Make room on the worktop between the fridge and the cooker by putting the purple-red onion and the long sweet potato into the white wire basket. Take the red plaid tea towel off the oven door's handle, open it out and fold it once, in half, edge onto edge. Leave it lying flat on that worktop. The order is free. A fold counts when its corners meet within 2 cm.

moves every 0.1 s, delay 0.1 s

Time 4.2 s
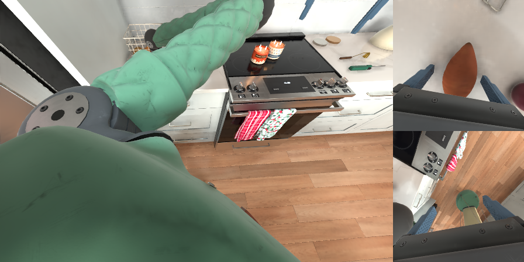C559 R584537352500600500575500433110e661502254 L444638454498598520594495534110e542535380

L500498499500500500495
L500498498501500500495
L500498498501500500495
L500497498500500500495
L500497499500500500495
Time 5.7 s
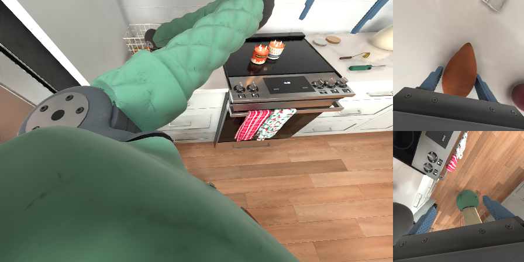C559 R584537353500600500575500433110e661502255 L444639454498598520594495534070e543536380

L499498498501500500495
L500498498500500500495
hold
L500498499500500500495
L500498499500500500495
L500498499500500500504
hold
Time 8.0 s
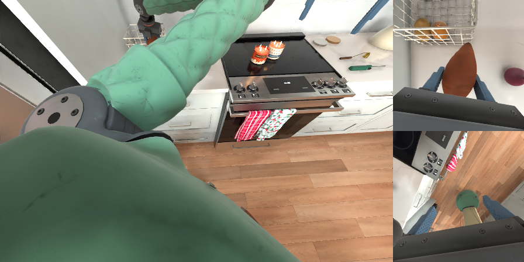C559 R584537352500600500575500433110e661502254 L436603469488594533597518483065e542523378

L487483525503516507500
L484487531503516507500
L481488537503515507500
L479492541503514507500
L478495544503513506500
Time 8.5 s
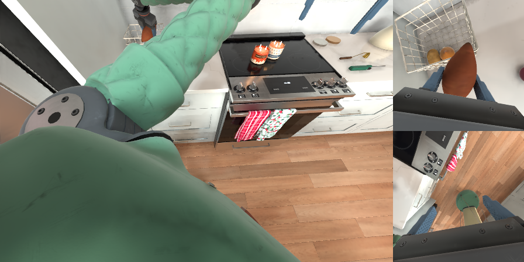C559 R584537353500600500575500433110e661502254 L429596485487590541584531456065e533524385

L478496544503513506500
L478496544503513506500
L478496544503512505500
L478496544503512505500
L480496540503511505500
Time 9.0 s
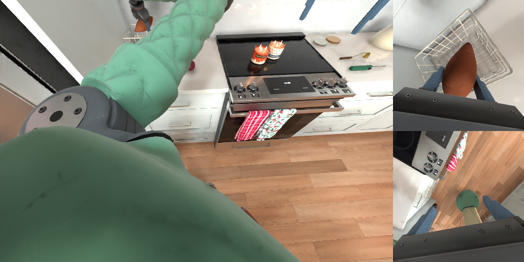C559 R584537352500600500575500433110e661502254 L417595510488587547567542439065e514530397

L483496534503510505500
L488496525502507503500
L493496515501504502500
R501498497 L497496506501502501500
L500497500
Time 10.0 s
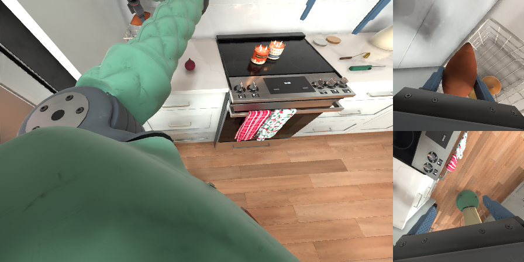C559 R585537352500600500575500434110e661502253 L409596528491585551553548430065e496535405

L504533497493501493500
L505537496493502492500
L505538496493502493500
L505538496493502493500
L505535496493501493500
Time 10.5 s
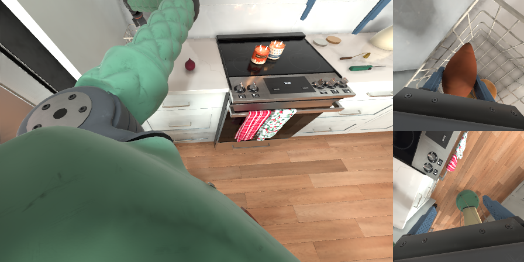C559 R585537352500600500575500433110e662502253 L411616527503592540555532423065e488542407

L504531497495501495500
L502526497497501497500
L501520497
L500514498500500499514
L500506498
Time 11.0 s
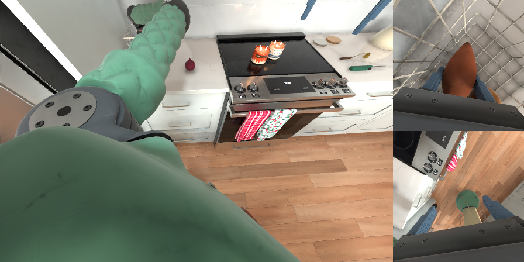C559 R585537352500600500575500434110e662502253 L413634527511594532556521420065e480551409

hold
hold
hold
hold
hold
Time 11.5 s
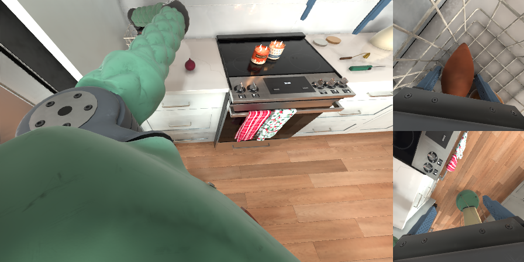C559 R585537352500600500575500434110e662502253 L413636527511594532556521420079e479553409

hold
L501498498
hold
L501497498
hold
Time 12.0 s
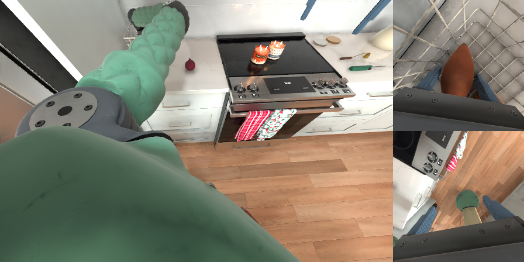C559 R585537352500600500575500433110e662502253 L413636527511594532556521420079e479553409

hold
hold
R502506501503499501460 L500492498501500500500
R505515504505497502460 L500484498502500500500
R510525506508495504460 L501477498503500499500
R514533508511494505460 L500472498503500499500
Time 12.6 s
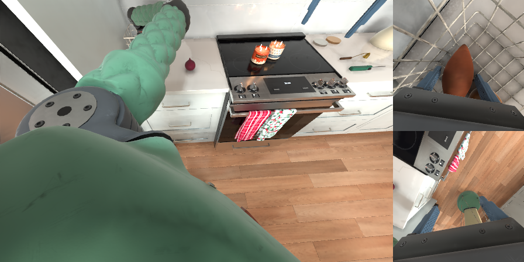C559 R586540353499600503576503435085e664506252 L414634527512594533556522420079e481551409

R516540509514494505465e518542486 L500466498504500499500
R516543509516493505500e518544482 L500463498505500499500
R516545507516492504500e517546480 L500461498505500498500
R516545505516493503500 L500460498505500498500
R516546504516493502500 L499458499505500498500
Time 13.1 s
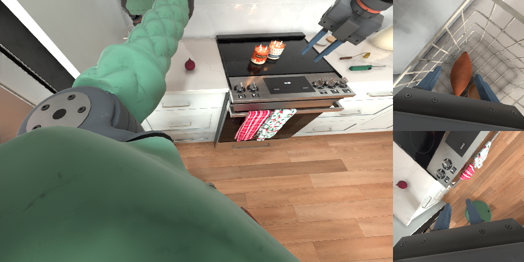C559 R594563359488595527582525449035e673526241 L413616527514590541557526422079e484539408

R515545502516492501500 L500459498505500498500
R514545500516492501500 L504463494504500499500
R514544499516492500500 L511468489503501499531
R514543498517492500500e505542471 L518474484
R513543497517492500500e503539471 L522480480500502499500
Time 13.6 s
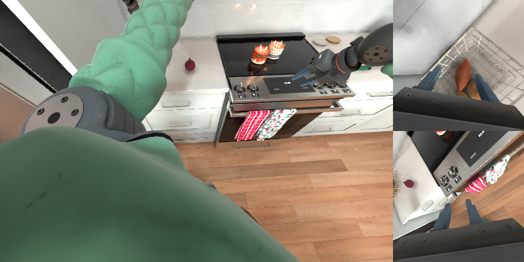C559 R602588361480583552588539472035e680551225 L416597525517586548557531424080e489525406

R512543496516493500500 L527488477499502499500
R511543496516493500500 L528496474498502499500
R510542497517493500500 L530499473498503499500
R510542497517493499500 L530499473497503499500
R512541496516493499500 L529498473497502500500
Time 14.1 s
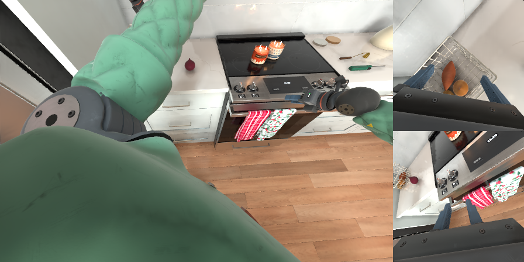C559 R608613360471563572590543498035e680572207 L430592513520587546555529421110e505517399

R511541496516493500500e495523485 L528498473497502500500
R512539497515494501500e497513492 L527499475498502499500
R510536498514494501500e501496504 L526499477498502499500
R505529499512495500500e506471521 L521499481498502500500
R504520499508497500500 L514498487498502500500
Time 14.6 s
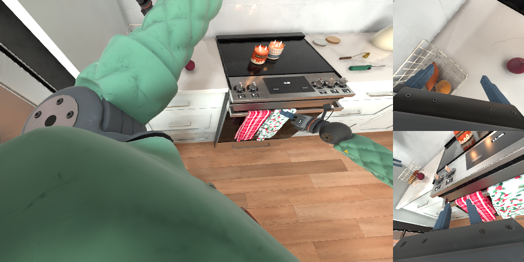C559 R614636359461541583589540522035e678582199 L445592500523588541552525418110e519514392

R505514499505498500500 L508499490
R506511498504499499500 L507499492
R503511498505498499500 L509498491499501499500
R503512498505498500500 L509497490
R504513499505498500500e498497520 L510498490499501500500
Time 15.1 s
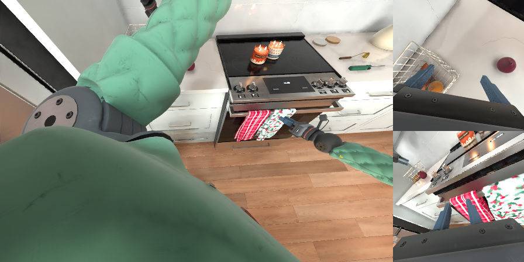C559 R618645359458531585588536531035e681566208 L451592494524589539550523417110e525512387

R508524498508496500500e496508522 L517500484498501500500
R512536498512493500500e493522524 L525502477498502500500
R516544496515491500500e490534524 L530505474498503500500
R517543496515490500500e488535526 L529508474497503499500
R517539496514490501500e486534530 L527511474496503499500
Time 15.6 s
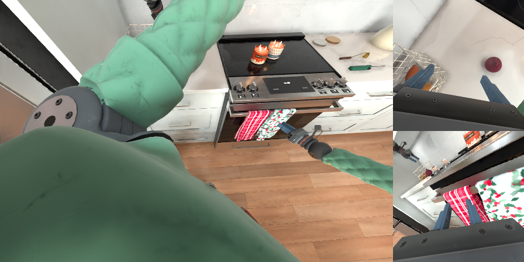C559 R624661359449515585584529546035e678574216 L462594485525590535548520415110e535511381

R515535497514489501500e483535534 L526514475496503499500
R514532498514489500500e480536535 L524519477496504499500
R513528499513489500500 L522521478496504499500
R512524500512488501500 L522520479497503499500
R511521500512487501500 L521519480497503499500
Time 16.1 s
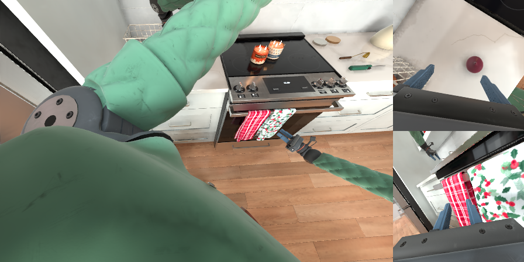C559 R633681357432493573571514569035e670591231 L476603472529592528543513411110e545513373

R508515501511488501500 L519517482497503499500
R506509501509489501500 L515514485497502500500
R503504501506492501500 L511510488498502500500
R501501501504495500500 L507507491
R500499500502497500500 L504503495499501499500
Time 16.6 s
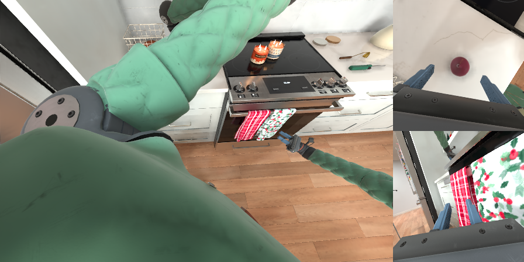C559 R637690357418480554554502584035e658605246 L486612463531593522539509408110e552517367

R500498499501499500500
hold
R499498500
hold
hold
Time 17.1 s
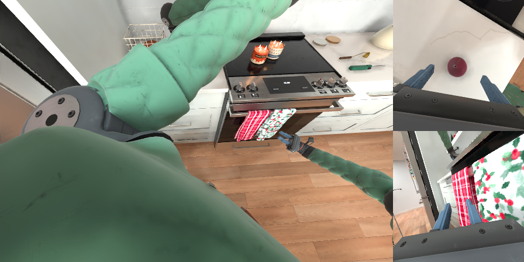C559 R638690358416479551552500585035e656607248 L487613462531593521538508408110e552517367

L498499499
R499497499
L498499499
hold
R499498499
hold
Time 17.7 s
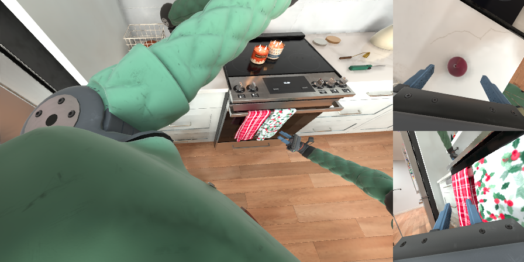C559 R638690358417479551552500585035e656606248 L487614462531593521538508408110e552517367

L499502500
L500509500
L501520500
L501531501
L501537502
L504537503
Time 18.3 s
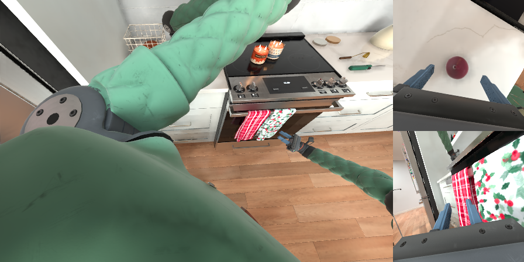C559 R638690358417479551552500585035e656606248 L488622463531593520538508408110e552523369

L505531503
L505521502
L504512501
hold
hold
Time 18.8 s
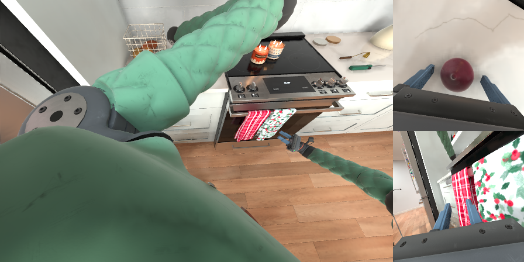C559 R638690358417479551552500585035e656606248 L490638464532593520538507408110e552532371

L499498499500500500495
hold
L499499499500500500495
hold
L499499499500500500495
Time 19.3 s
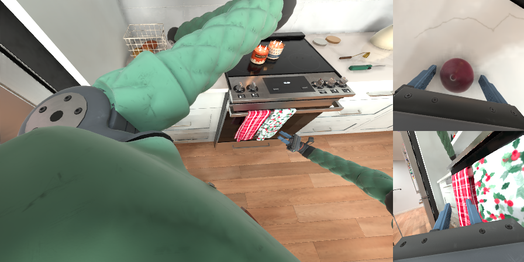C559 R638690358417479551552500585035e656606248 L490638464531593520538507408101e552532371

hold
L499498499500500500495
hold
L499498500501500500495
hold
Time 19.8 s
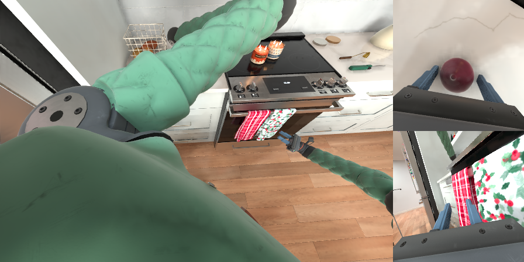C559 R638690358417479551552500585035e656606248 L490638464531593520538507408091e552532371

L500499499500500500495
hold
L499499499500500500495
hold
L499498499500500500495
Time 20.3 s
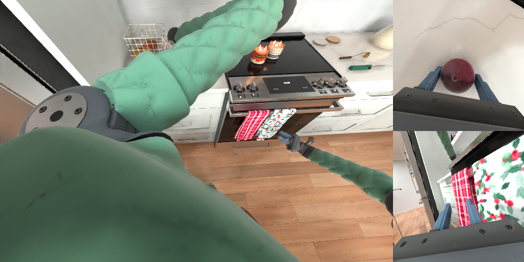C559 R638690358417479551552500585035e656606248 L490638464531593521538508408076e552533371

hold
L499498499500500500495
hold
L499498499500500500495
L499498499500500500504
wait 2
L500490499
L499481499
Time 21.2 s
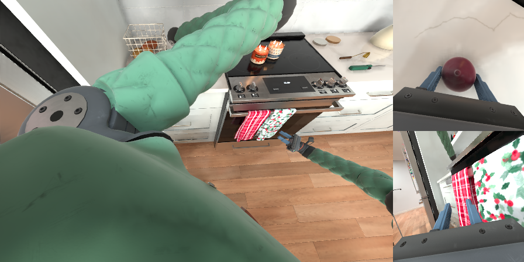C559 R638690358417479551552500585035e656606248 L490638464531593520538508408072e552533371

L498469500e500484497
L496459502501500500500e499480497
L489455509503502502500
L481455517505503503500
L475461523506504504500
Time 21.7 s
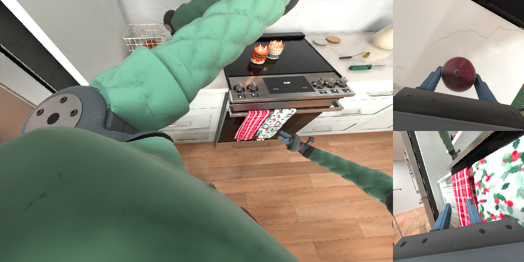C559 R638689358417479551552500585035e656606248 L487619467529593523536511407072e551523369

L471464527508504504500
L469467528508504505500
L468467529508505505500
L467470529508505505500
L465474531508504504500
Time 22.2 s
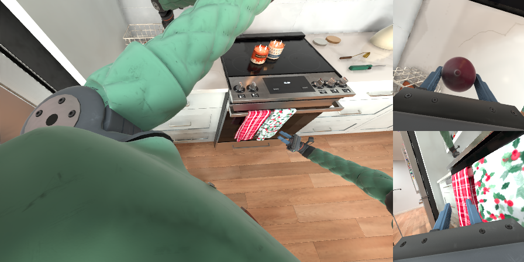C559 R638690358417479551552500585035e657606248 L471600483524591533526527407072e543518376

L464481532508503504500
L463486533507503504500
L462491535506503504500
L462495535506503503500
L462497534506503503500
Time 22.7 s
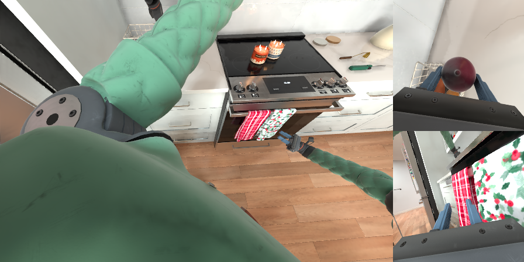C559 R638690358417479551552500585035e657606248 L451593502520588542518539410072e527519388

L462497534505502503500
L466497531505502503500
L470497527505502502500
L479497518504501501500
L487496511503501501500
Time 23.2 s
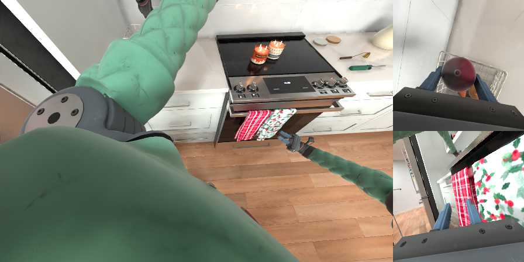C559 R638689357416479551552500585035e657606247 L433593519518586549511547413072e508524399

L495496505
L499497500
hold
hold
hold
hold
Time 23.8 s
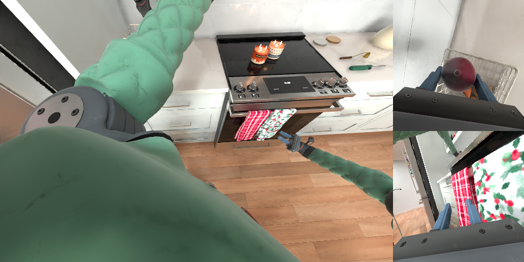C559 R638690357417479551552500585035e657606247 L431593522517585550510549414072e504525401

hold
L501496497
hold
hold
hold
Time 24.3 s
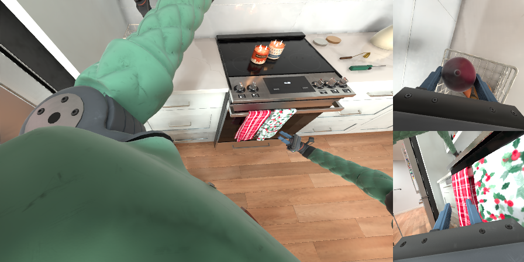C559 R638690357417479551552500585035e657606247 L431593522517585550510549414072e504525401

L500507498497500501500
L499517497494500502500
L499527496491500503500
L499535496489500504500
L499538496488500504500
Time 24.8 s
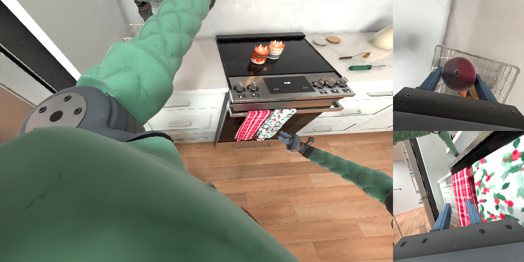C559 R638690357417479551552500585035e657606248 L431603521514590541509540409072e503531402

L499538495488500504500
L499537494488500504500
L499536494489500504500
L499532496492500503500
L500527497495500502500
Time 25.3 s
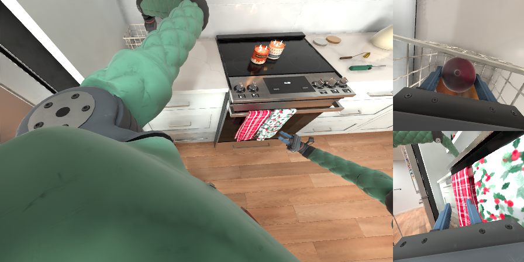C559 R638689357417479551552500585035e657606247 L430625519507598520507519402072e497547405

L500520497
L500514498500500500514
L501506498
hold
L500497498
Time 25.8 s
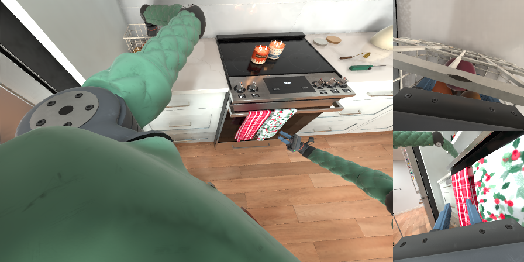C559 R638689357417479551552500585035e657606247 L430634519506598517506516402086e495554405

hold
L500498499
hold
hold
hold
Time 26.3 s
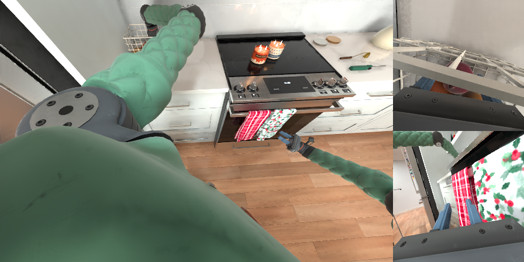C559 R638690357417479551552500585035e657606247 L430634519506598517506516402086e494554405

hold
hold
L500497498
hold
hold
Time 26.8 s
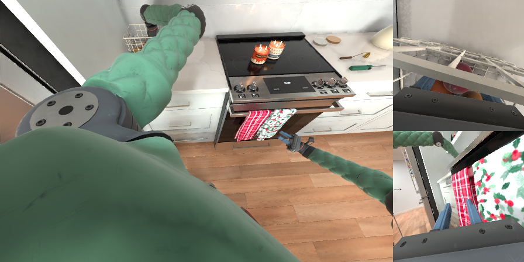C559 R638690357417479551552500585035e657606247 L430634519506598517506516402086e494554405

hold
hold
hold
hold
hold
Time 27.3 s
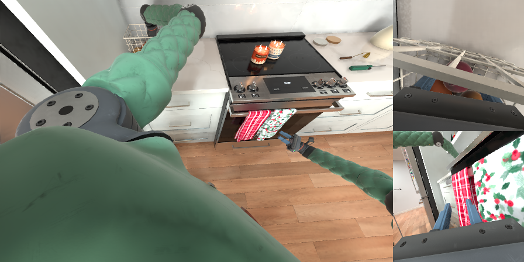C559 R638690357417479551552500585035e657606247 L430634519506598517506516402086e494554405

hold
hold
L500490499502500499500
L500481500504500499500
L501469500507500498500
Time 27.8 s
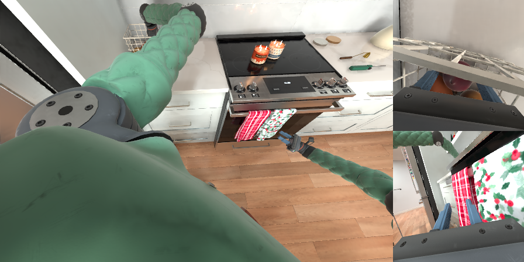C559 R638690357417479551552500585035e657606247 L430632519507598519507518402086e495553405

L500461500510500497500
L500452501512500496500
L501449501513500495500
L501450501513500496500
L501454501512500496500
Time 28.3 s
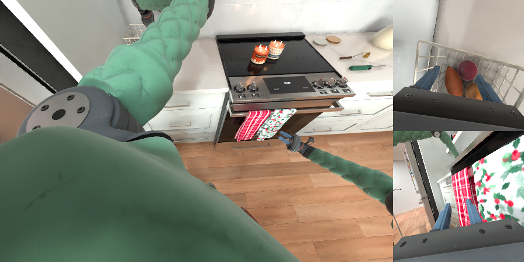C559 R638689357417479551552500585035e657606247 L430609521513591538508538408086e501537403

L501463501510500497500
L500472500507500498500
L500484499503500499500
L500493499501500499500
hold
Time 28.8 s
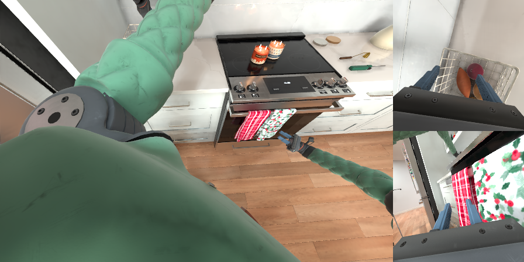C559 R638690358417479551552500585035e657606248 L431595522517585550510549413086e504525401

hold
L499497499501502506495
L499496500503505513500
L499496500503506516495
L499497499503506517495
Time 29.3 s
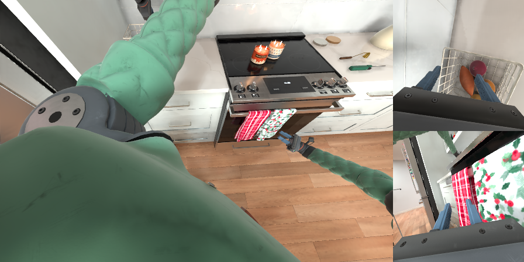C559 R638689357417479551552500585035e657606247 L431595522509585552500552414081e507528400

L497497499503506518500
L498498499503507518495
L497497498503507518495
L498497497503507518495
L498496496502506518500
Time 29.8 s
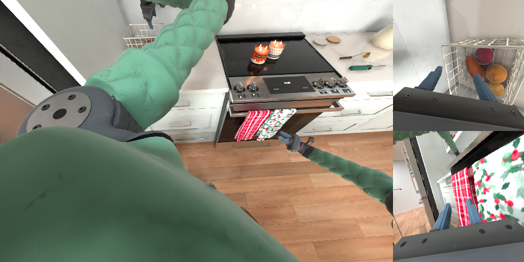C559 R638690357417479551552500585035e657606247 L429594523488582556471551419071e517538396

L498496495501506518495
L498496494501507517500
L498495493501506517495
L498496493501506518500
L500496492501507518495
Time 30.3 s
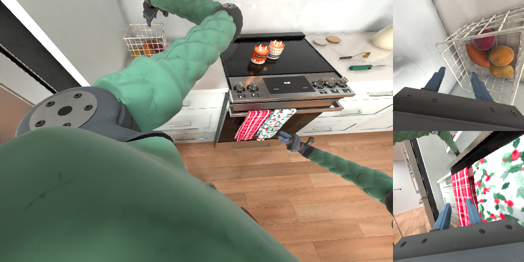C559 R638690357417479551552500585035e657606248 L428593520469573561446539425061e526550392

L499495490501506518500
L500494490501506518495
L500495489500506519500
L501494488500506519495
L502494487500506518500
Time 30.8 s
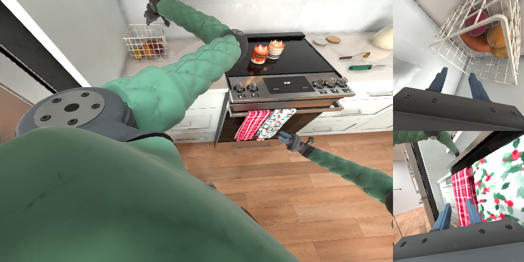C559 R638690358417479551552500585035e657606248 L428591516453559566427517434046e534566385

L502494486500506518495
L502494485500506518500
L504494484499506518494
L505493483499506518500
L507493482500506518500
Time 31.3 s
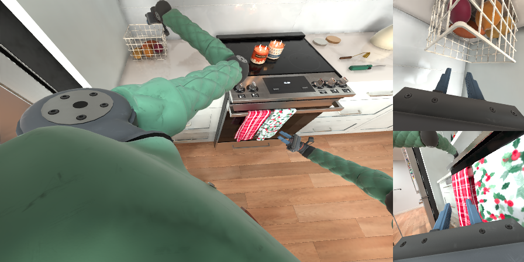C559 R638690358417479551552500585035e657606248 L430589509444542572419490443035e540585376

L507494482500506518500
L508494481499506518500e501540476
L509494481499506518500e499540475
L511494479500506518500e496543473
L513495478500506518500e493546471
